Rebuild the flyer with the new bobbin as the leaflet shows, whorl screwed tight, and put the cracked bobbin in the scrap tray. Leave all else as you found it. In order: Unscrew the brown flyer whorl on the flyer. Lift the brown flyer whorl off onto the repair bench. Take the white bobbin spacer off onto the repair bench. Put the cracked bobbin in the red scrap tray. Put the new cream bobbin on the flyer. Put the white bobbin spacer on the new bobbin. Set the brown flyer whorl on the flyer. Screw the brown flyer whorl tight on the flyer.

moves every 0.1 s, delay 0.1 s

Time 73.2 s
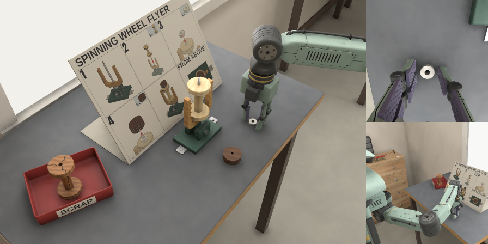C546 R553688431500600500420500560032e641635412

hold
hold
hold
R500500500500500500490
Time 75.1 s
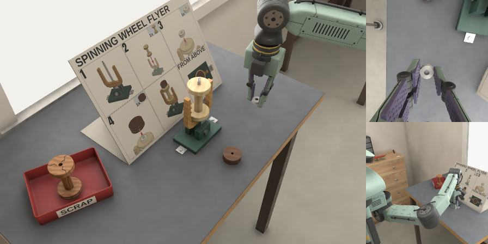C546 R552664431500600500412500548022e638624411

R489450497500490500500e480477497
R484452496500489500500e474477497
R475458493500488500500e468479497
R468464491500488500500e462481497
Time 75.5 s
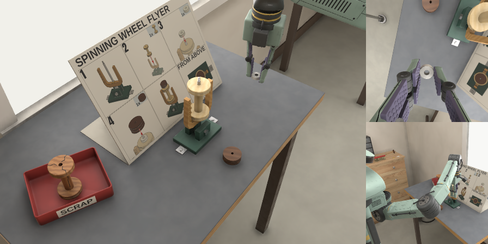C546 R548643430500600500406500534022e630614409

R460476489501489500500e457486497
R454486487501489500500e455491497
R451495486501490500500e453495496
R453500486501491500500e456498495
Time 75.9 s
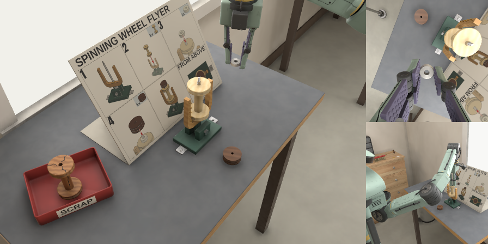C546 R532632425500600500402500517022e612608408

R459504488500493501500e463501495
R468507491500495501500
R482511496500497501500
R493511499
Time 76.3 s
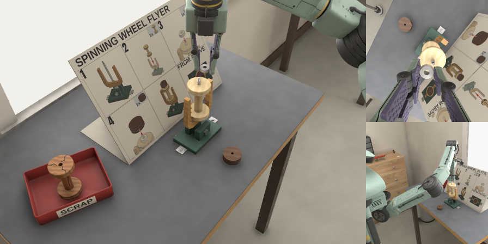C546 R515633420501600500400501506022e596608406

R499507500
hold
hold
hold
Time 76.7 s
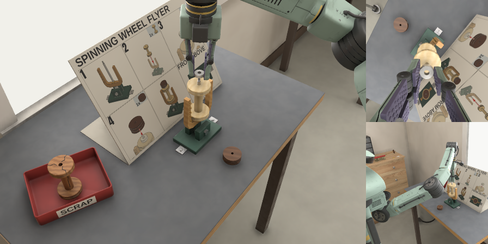C546 R513635420500600500400500505022e595610407

R500501500
R500502500
R500503500
R500504500
R500505500
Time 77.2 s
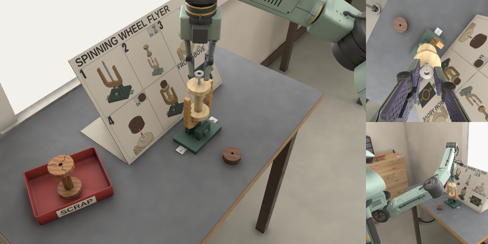C546 R513636420500600500400500505022e595610407

R500505500
R500505501
R500505501
R500505500
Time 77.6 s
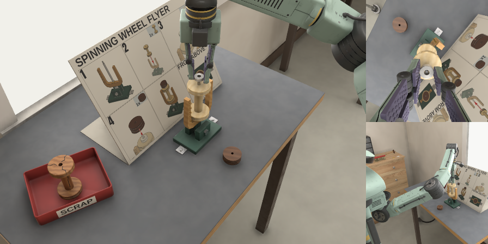C546 R513638420500600500400500505022e596611408

R500505500
R500505500
R500505500
R500505500
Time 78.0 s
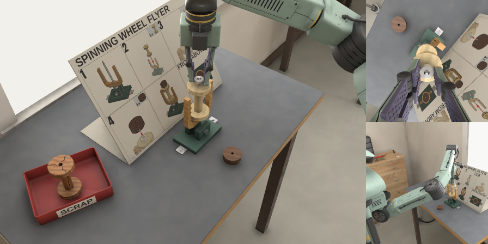C546 R513640420500600500400500505022e596613408

R500505500
R500504500
hold
hold
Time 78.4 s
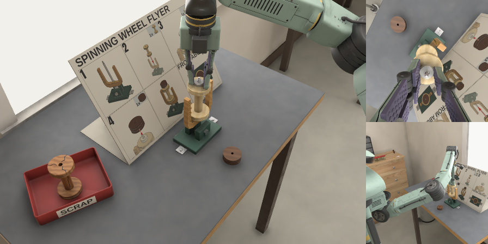C546 R513642420500600500400500505022e596614409

R501501500500500500518
hold
R500501500
Re499496499
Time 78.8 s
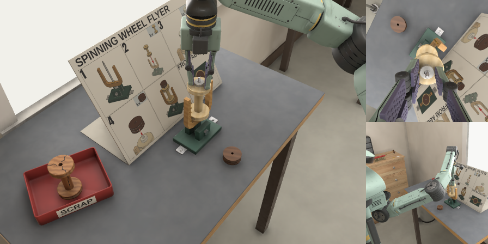C546 R513643420500600500400500505029e597614409

hold
hold
hold
hold
R500489500
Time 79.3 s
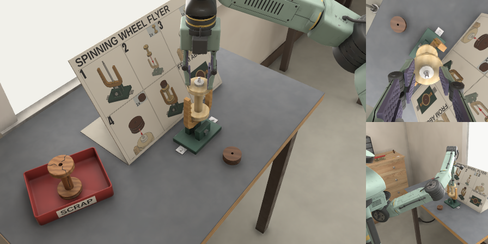C546 R513643420500600500400500505040e597613409

R501479499500500500530
R504476496
R509481492
R519488482500501500500e520490499
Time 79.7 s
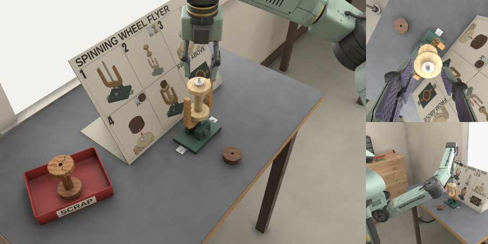C546 R514635419500600500400500505051e596610407

R529496473500502500500e532493502
R532502469500503500500e534498503
R531509471500503499500e532501503
R526523476499503499500e529508505
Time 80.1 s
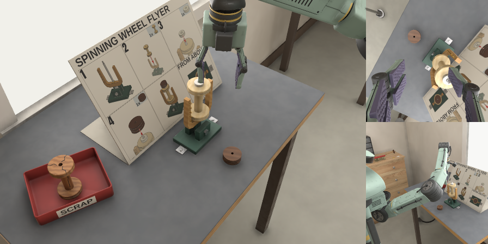C546 R526634407499600501400499509070e607608408

R520536481499503500500e525516508
R514548486499504499500e520522509
R510553490499504499500e516524509
R506555494499503500500e512524508
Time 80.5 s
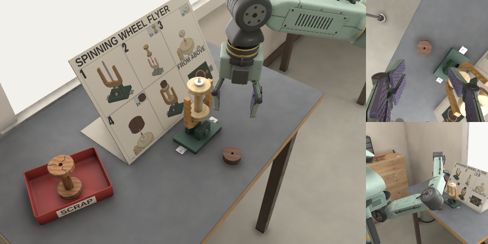C546 R533650400500600501401500514070e618613410

R504553497499503500500e509525508
R502547499e504521506
R500536500500502500500
R500526500
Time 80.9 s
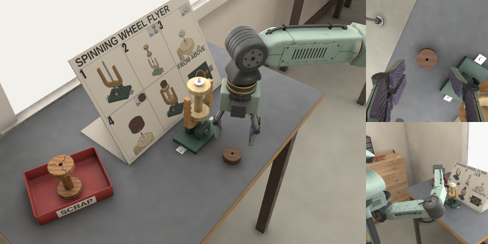C546 R535671399501600500402501517070e622623414

R500515500
R500507500
hold
hold
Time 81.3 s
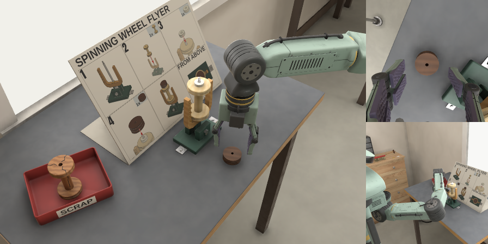C546 R535677399500600500402500518070e623627415

hold
R500508500
R500517500
R500522500e502509502
R500521500e501506501
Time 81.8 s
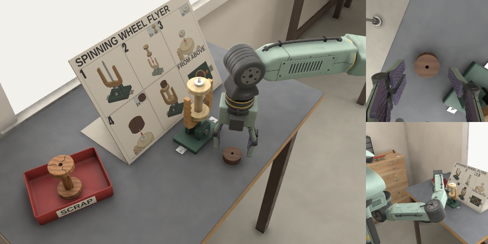C546 R535681399500600500402500518070e623629415

R501517500
R501512500
R500506500
hold
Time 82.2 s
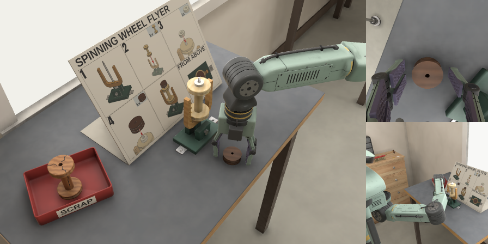C546 R535688399500600500402500519070e623632415

hold
R500500500500500500470
hold
hold
hold
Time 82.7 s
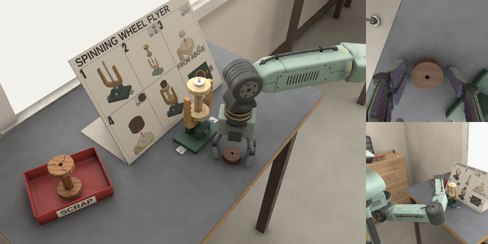C546 R535689399500600500402500518065e623632416

hold
hold
hold
hold
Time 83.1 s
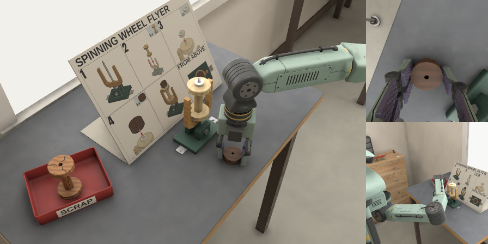C546 R535689399500600500402500518046e623632416

hold
R500500500500500500492
hold
hold
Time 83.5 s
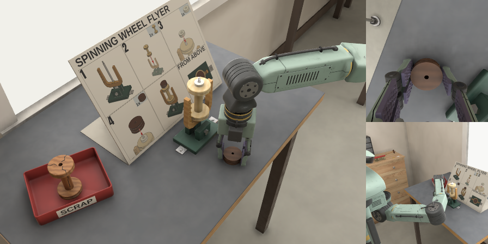C546 R535689399500600500402500518046e623632416

hold
hold
R500491500500496500500
R500480500500492500500
R500469500500488500500
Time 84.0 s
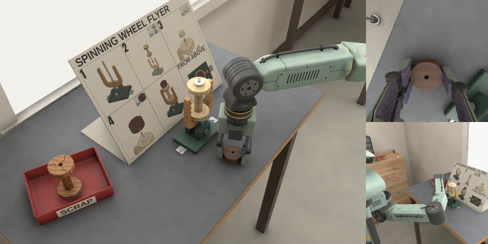C546 R535686399500600500401500515046e623632415

R500461500500484500500e498484497
R500456500500482500500e496482496
R500456500500481500500e495483496
R499457501500481499500e493486497
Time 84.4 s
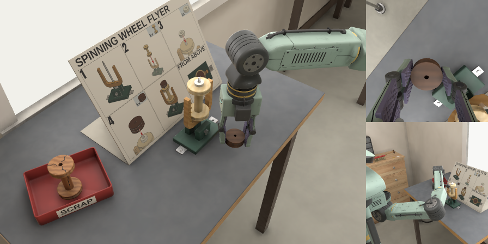C546 R535669399499600500400500491046e623626414

R498457501500481499500e491486497
R497459501500481500500e490486496
R497459503500481500500e493476492
R496461505500481500500e493472490
